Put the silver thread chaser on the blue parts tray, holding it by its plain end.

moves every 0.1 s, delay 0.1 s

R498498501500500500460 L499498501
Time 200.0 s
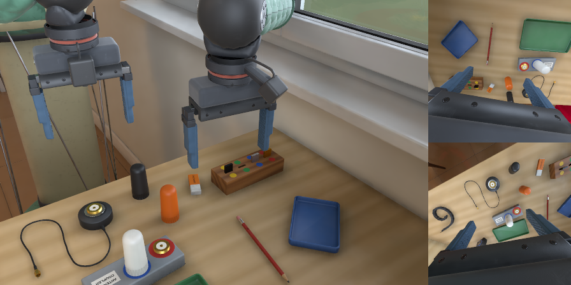C532 R451579384500600500591500541110e325538389 L505589380500600500409500459110e528553504

R498498501500500500460 L498497492504500498500
R499499501500500500460 L497494478511501496500
R504501504501502499460 L495485466510501495500
R511503509503506499460 L497475464503501497500
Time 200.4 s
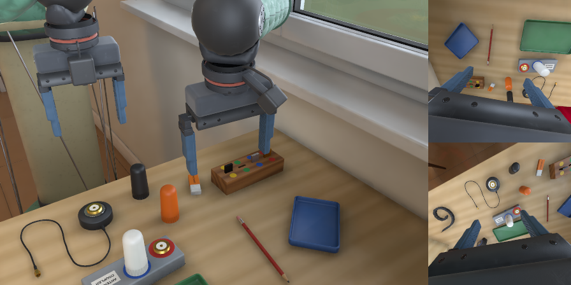C532 R451579384500600500591500541076e325538389 L505588374503600509409507460110e524550496

R522505517505511498460 L502464468495500498500
R530505524506515498500 L506458474491500498500
R533507527508517498500 L509454478489500498500
R533508526508517497500e532517512 L509453480489500498500e495477486
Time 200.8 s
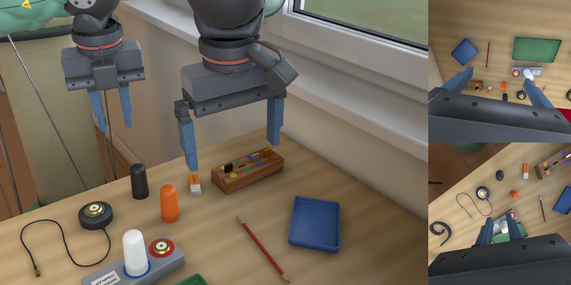C532 R462582391503600508597496525029e333542391 L507574361506600503409507459110e518542485

R532509524508517497500 L509455481489500498500
R530509523508518497500 L508456482490500498500
R530510523509518497500 L506464485492500498500
R530509522508518497500 L504473490495500499500
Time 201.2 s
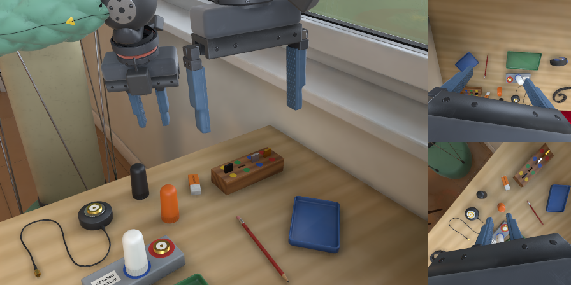C532 R475586401509598518600491499029e343549396 L511557353509599489409503459110e519533483

R530510523508518497500 L502483495497500499500
R529509523508518497500e523517515 L500491499
R528511523508517497500e521517515
R528512521508517497500
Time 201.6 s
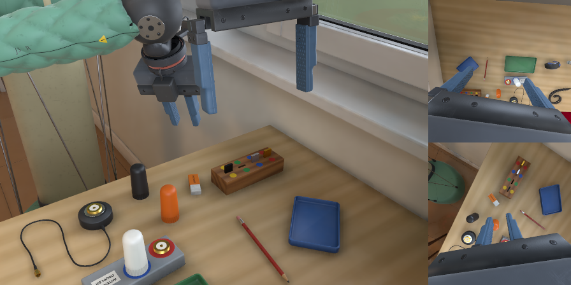C532 R488591410518595526596489473029e352557402 L513551351510598485409502459110e519530482

R529514522508518497500
R528513521508518497500
R528515522508518497500
R527517521508518497500 L499498501
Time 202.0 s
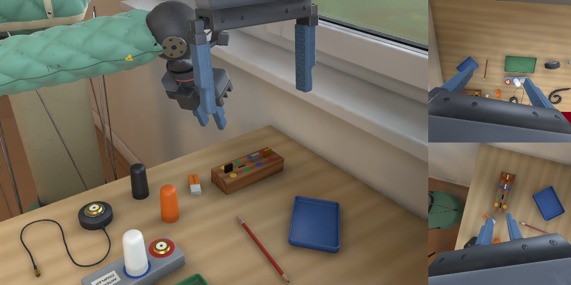C532 R500597419529591531585491448029e358565408 L512551351510598485409503459110e518530482

R528520522508518497500e518521521
R527522521508517497500e517520521
R524521519507516497500
R520522516507515497500
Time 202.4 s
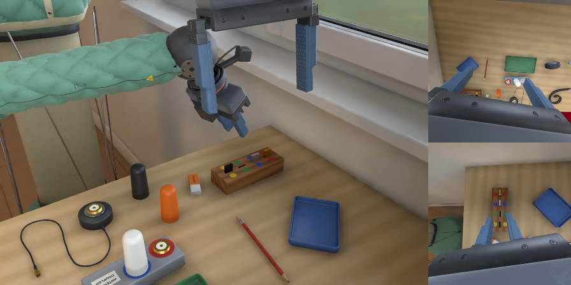C532 R512606428539586533569496428029e364574416 L513551351510598485409503459110e518530482

R516518512505512497500
R511516509504509498500
R507510506502505499500
R503506504501503499500
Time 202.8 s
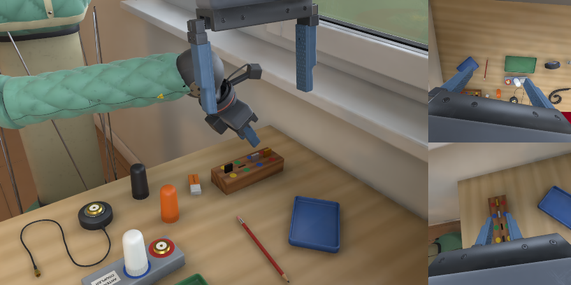C532 R518614432547582533557500418029e366581422 L513551351510598485409503459110e518530482

R501501502
R499500501
hold
hold
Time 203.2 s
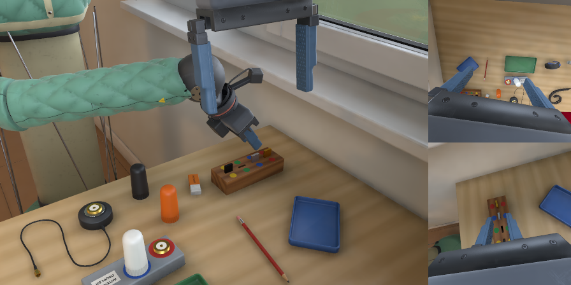C532 R519616433548582532556500417029e367583424 L513551351510598485409503459110e518530482

hold
hold
hold
R498496501 L496497501
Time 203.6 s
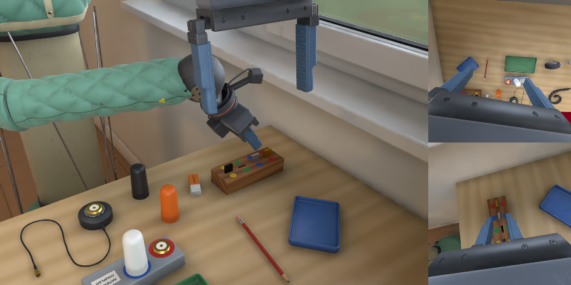C532 R519616433548582532556500417029e367583424 L513551351510598485409503459110e518530482

R497496501
L497497501
L498497501
R499498501
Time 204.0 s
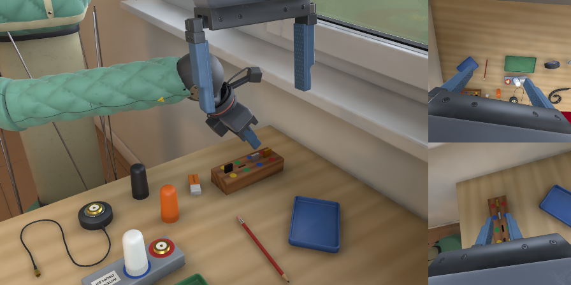C532 R519615433548582532556500417029e366583423 L512551351510598485409503459110e518530481

hold
R500503502
R500510504
R501517505
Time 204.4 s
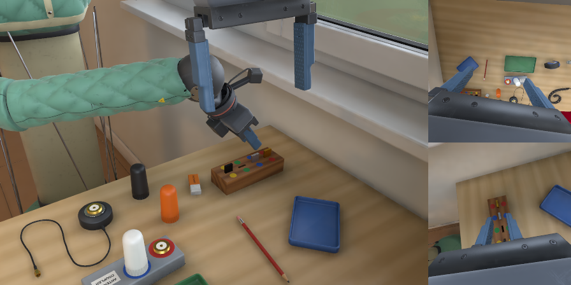C532 R519617433548582532556500417029e367583424 L512551351510598485409503459110e518530481

R502520505500500501500
R503518505e511502508
R502512503
R501507502
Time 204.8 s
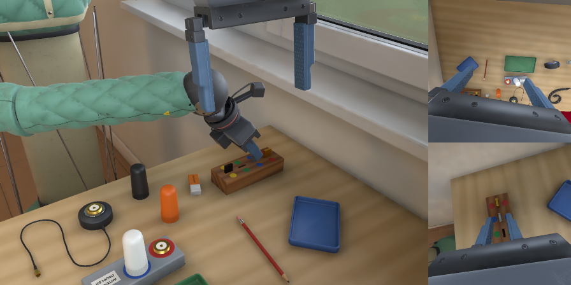C532 R521625435547582532556500417029e368586427 L512551351510598485409503459110e518530481

R500504502
hold
hold
R499498500
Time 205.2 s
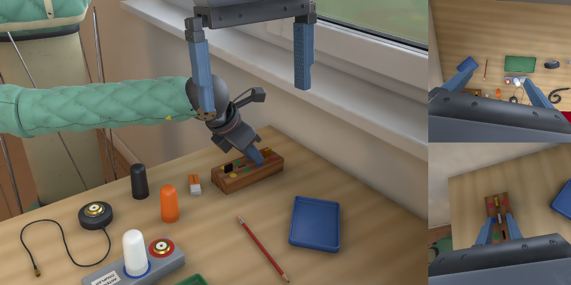C532 R521627435547582532556500417029e368586427 L512551351510598485409503459110e518530481

hold
R499498500500500500471
hold
hold
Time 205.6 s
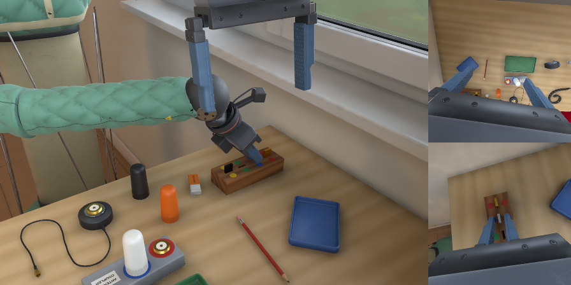C532 R521627435547582532556501417010e369586427 L512551351510598485409503459110e518530481

hold
hold
R498492501
R498485501
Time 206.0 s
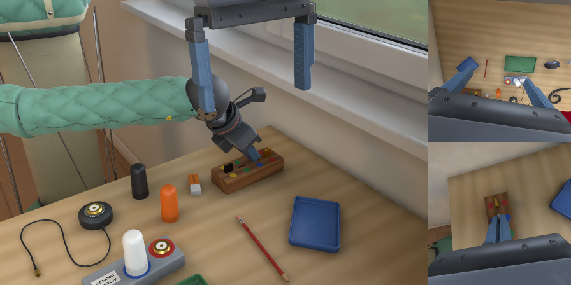C532 R521627435547582532556501417004e369586427 L512551351510598485409503459110e518530481

R499476500499500499500
R500469498497500497500
R507469488492499495500
R515474475488499492500e512481493
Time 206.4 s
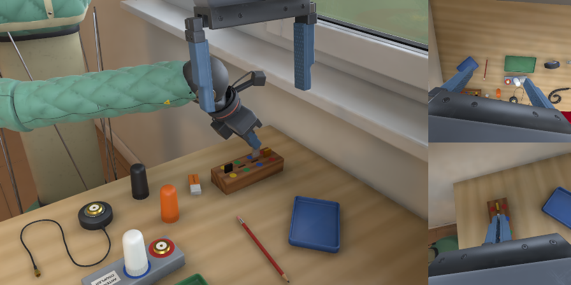C532 R521617434549582530556496417004e368584425 L512551351510598485409503459110e518530481

R522483465486500490500e514481496
R524492460485501489500e514486500
R524500460484500489500e515492504
R524504461483500489500e516494506
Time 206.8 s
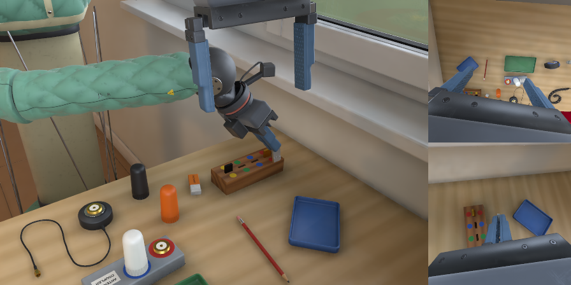C532 R530612422559580516555476420004e371577422 L512551351510598485409503459110e518530481

R524507461483500488500e517496509
R524509460484501488500e519496511
R521512463485501489500
R520515467486500490500
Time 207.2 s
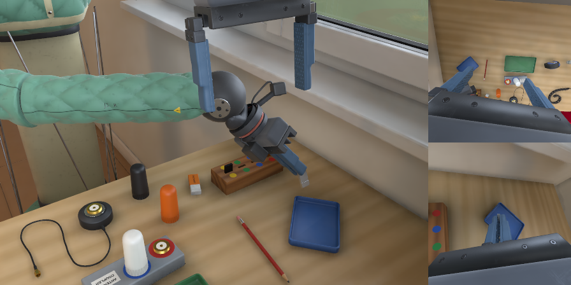C532 R542616403572569497548447430004e376575424 L512551351510598485409503459110e518530481

R514516476489500493500
R508516484492501494500
R503512493495501496500
R499508498
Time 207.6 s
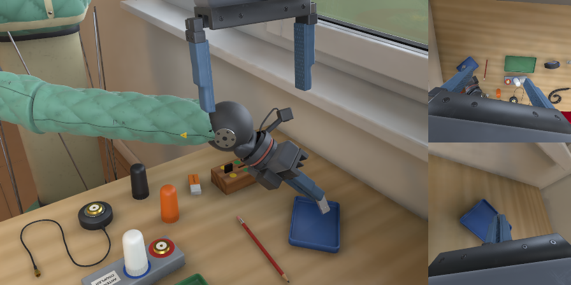C532 R548623394578561488542434438004e381576428 L512551351510598485409503459110e518530481

R498502501
R498500502
hold
hold
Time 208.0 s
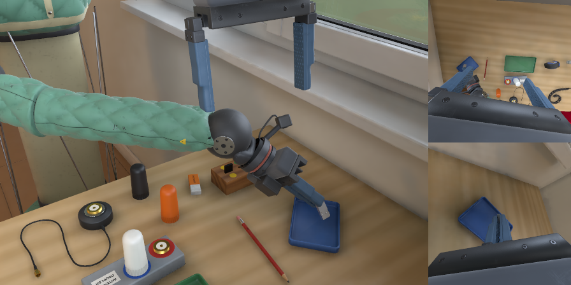C532 R548625393579560487541433439004e381578430 L512551351510598485409503459110e518530481

hold
hold
hold
R498497502 L498498501
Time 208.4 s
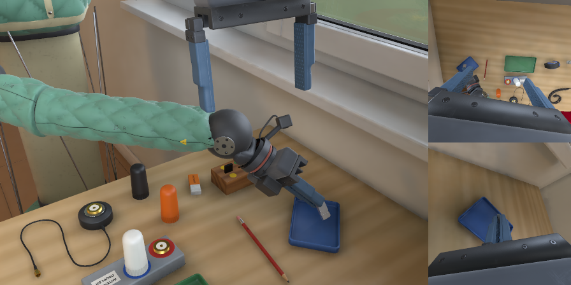C532 R548625393579560487542433439004e381578430 L512551351510598485409503459110e518530481

hold
R498497502
hold
hold
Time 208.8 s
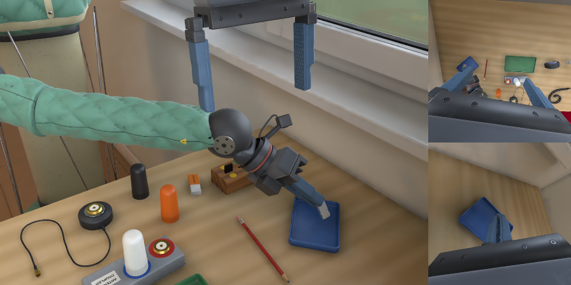C532 R548624394579560487542433439004e381578430 L512551351510598485409503459110e518530481

R498504501
R498511501
R498513502e514497509
R498510502500500501500
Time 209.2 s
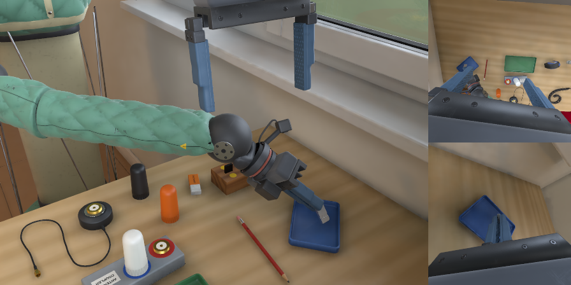C532 R548628394579560487542433438004e381578431 L512551351510598485409503459110e518530481

R498505501
R498502502
hold
hold
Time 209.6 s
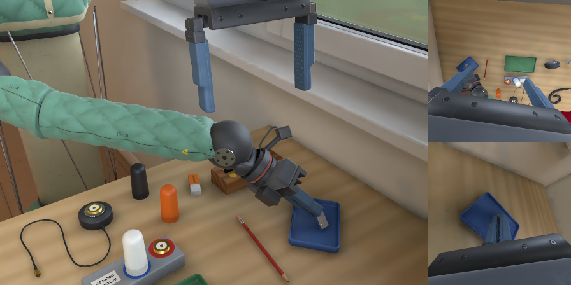C532 R548631394578561487542433439004e382578431 L512551351510598485409503459110e518530481

R497498501
hold
hold
hold
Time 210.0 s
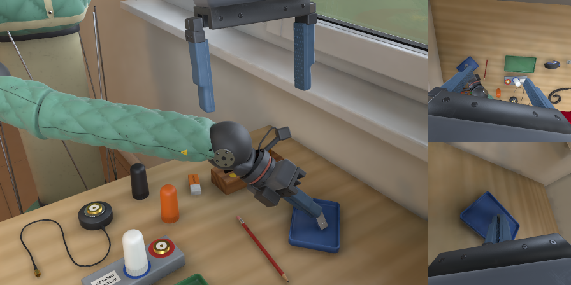C532 R548631394578561487542433438004e382578431 L512551351510598485409503459110e518530481

R498497502500500500522
hold
hold
hold
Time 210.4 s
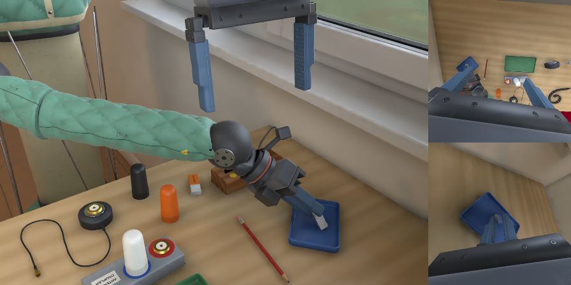C532 R548631394578561487542433438025e382578431 L512551351510598485409503459110e518530482

hold
hold
R495492502
R490481503
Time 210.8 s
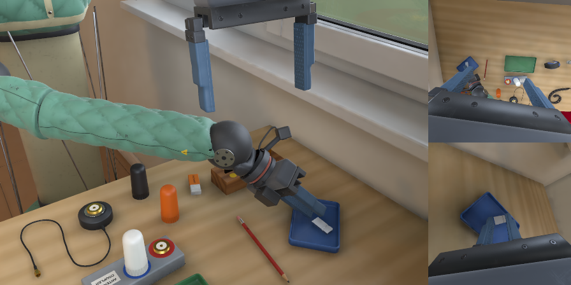C532 R548631394578561487542433438026e382578431 L512551351510598485409503459110e518530481

R484467504
R479456505e482495483
R478455505e482493482
R480461504e487492486
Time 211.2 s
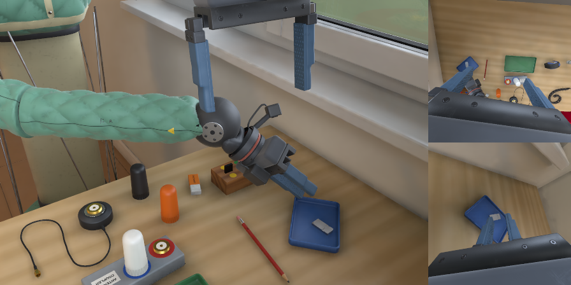C532 R543620395578561487542433438026e374579425 L512551351510598485409503459110e518530481

R487474503500500500500e495494493
R494487502e502495498
L499499501
hold
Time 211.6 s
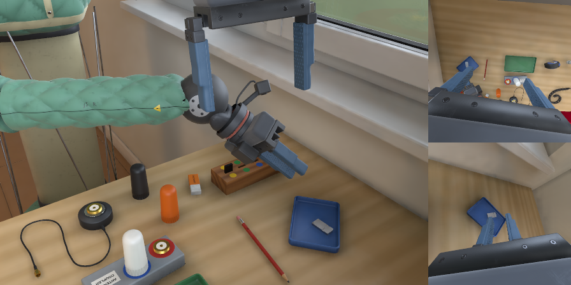C532 R537609395578561487542433438026e368577420 L512551351510598485409503459110e518530482

hold
hold
hold
hold
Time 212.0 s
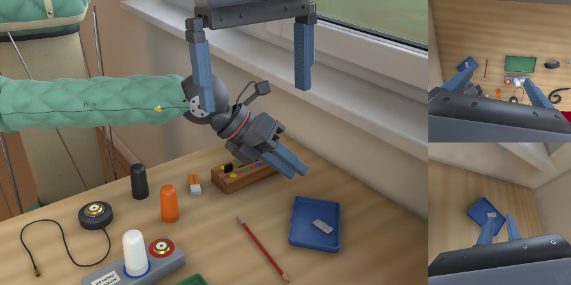C532 R537609395578561487542433438026e368577420 L512551351510598485409503459110e518530482

hold
hold
hold
hold
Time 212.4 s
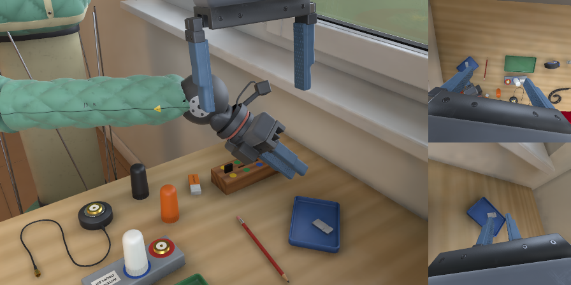C532 R537609395578561487542433438026e368577420 L512551351510598485409503459110e518530482

L498498501
hold
hold
hold
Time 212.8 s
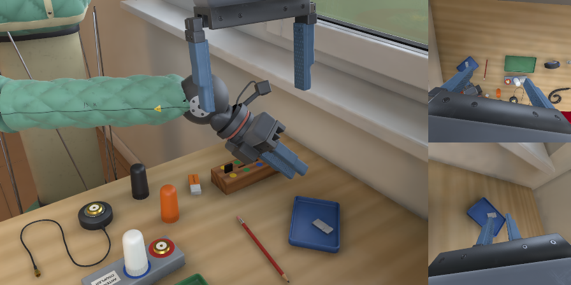C532 R537609395578561487542433438026e368577420 L512551351510598485409503459110e518530482

hold
hold
